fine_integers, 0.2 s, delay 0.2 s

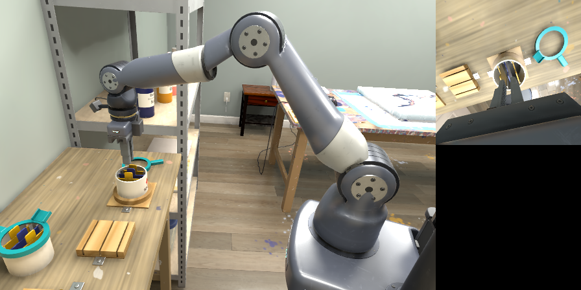R 639 58 128, 0 0 -100, 31 -95 0, 12. Camera 194 591 536, 29 -83 -47, -93 -36 6
63947,5810,12799,31030,4881,-17,1172

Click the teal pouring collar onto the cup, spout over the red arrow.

68976,-2634,13582,31377,1587,-51,6983
